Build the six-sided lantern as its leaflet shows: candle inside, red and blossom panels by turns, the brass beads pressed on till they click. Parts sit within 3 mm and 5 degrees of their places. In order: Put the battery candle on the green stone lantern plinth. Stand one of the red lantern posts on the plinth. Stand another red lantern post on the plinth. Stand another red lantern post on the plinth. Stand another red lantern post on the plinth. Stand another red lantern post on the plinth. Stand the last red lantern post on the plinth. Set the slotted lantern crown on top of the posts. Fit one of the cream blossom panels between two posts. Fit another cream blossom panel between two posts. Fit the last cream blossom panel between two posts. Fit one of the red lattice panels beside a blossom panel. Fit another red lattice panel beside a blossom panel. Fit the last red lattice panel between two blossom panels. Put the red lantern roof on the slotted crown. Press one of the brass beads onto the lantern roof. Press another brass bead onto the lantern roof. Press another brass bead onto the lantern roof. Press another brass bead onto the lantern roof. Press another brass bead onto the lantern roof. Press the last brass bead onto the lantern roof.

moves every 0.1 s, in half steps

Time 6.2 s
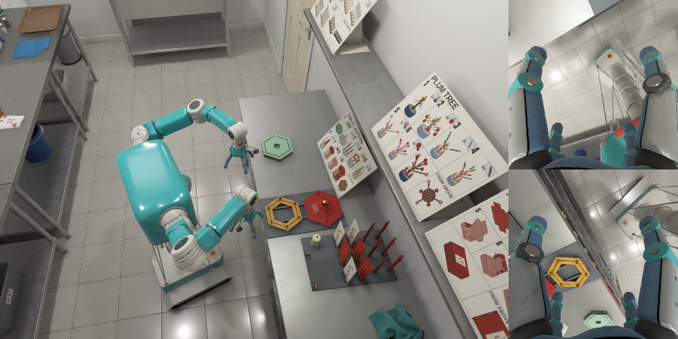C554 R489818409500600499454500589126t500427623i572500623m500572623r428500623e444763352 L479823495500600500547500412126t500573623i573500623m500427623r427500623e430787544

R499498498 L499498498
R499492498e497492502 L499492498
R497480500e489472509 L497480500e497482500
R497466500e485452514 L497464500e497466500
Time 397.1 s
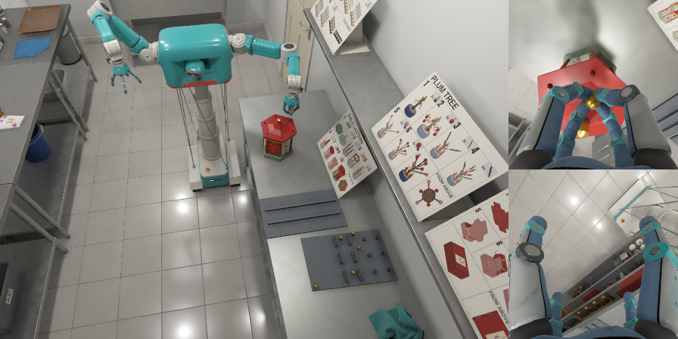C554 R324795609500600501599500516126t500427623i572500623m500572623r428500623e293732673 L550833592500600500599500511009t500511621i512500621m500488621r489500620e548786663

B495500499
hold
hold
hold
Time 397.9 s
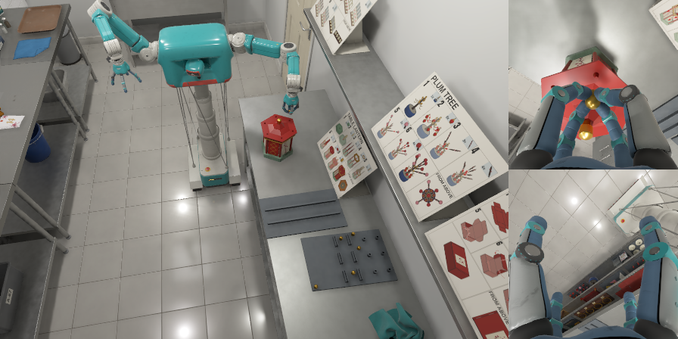C554 R324795610500600501599500516126t500427623i572500623m500572623r428500623e293732674 L550833593500600501599500510009t500511621i512500621m500488621r489500620e548786664

hold
hold
L503524500
L506552498
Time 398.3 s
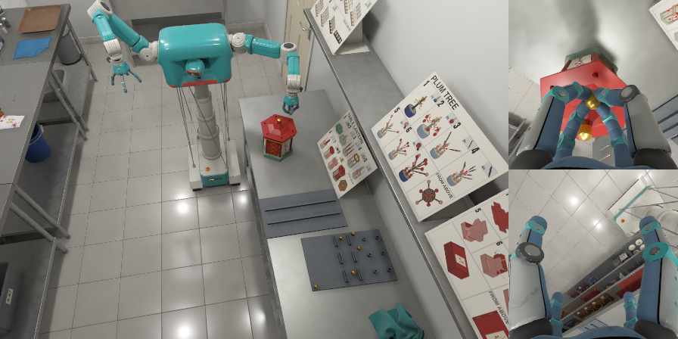C554 R324795610500600501599500516126t500427623i572500623m500572623r428500623e293732674 L550835592500600500599499510009t500511621i512500621m500488621r489500620e548787664

L506558498
L503544500
L500522503
L500504503
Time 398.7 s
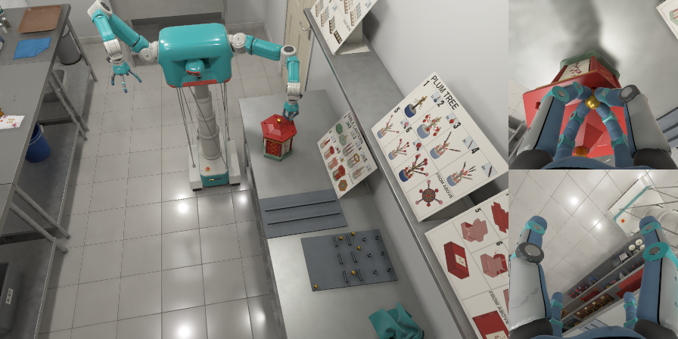C554 R324795610500600501599500516126t500427623i572500623m500572623r428500623e293732674 L551845592500600501599500510009t500511621i512500621m500488621r489500620e548791664

hold
hold
L503496500t500467469i458499447m501543446r542499449
L504494499
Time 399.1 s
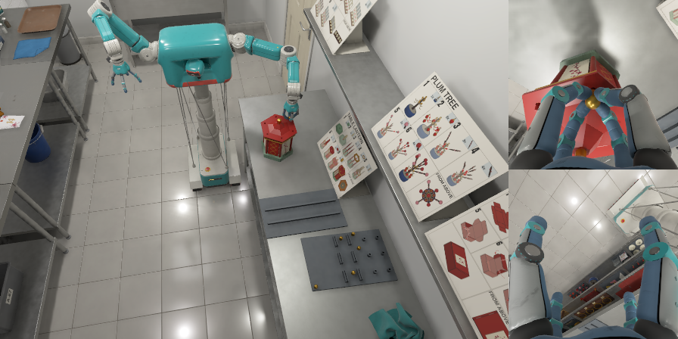C554 R324795610500600501599500516126t500427623i572500623m500572623r428500623e293732674 L551846592500600501599499510009t500511621i512500621m500488621r489500620e548791664

hold
hold
hold
L500500500
